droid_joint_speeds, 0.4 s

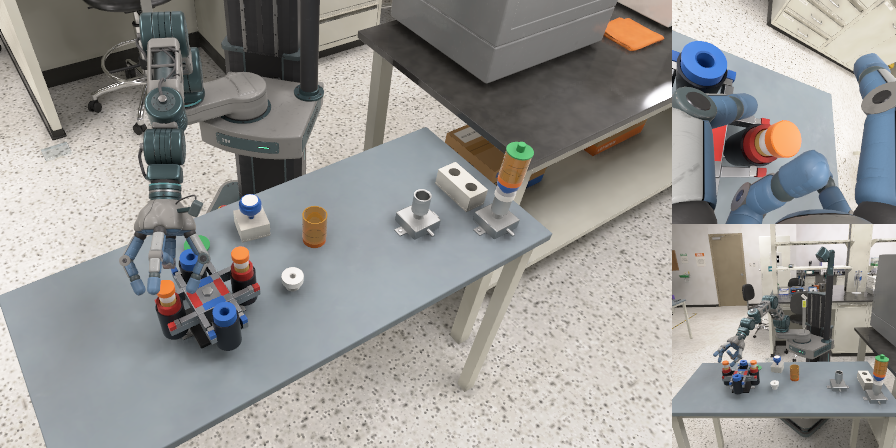R joints 48 -70 34 78 5 15 93, 793 101 170, 76 22 -61, 28 -96 0, 73, tips 0 -47 158, 93 0 158, 0 45 158, 23 0 99. Torso joints 500. Base. Camera 1386 514 1055, -68 -11 -73, -21 98 4

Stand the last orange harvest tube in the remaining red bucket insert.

[-0.03, 0.03, -0.07, -0.03, 0.00, 0.10, -0.01, 0.55, 0.000, 0.000, 0.000, 0.000, 0.000, 0.000, 0.000, 0.000, 0.000, 0.000, 0.000, 0.000, 0.000, 0.000, 0.000, 0.000]
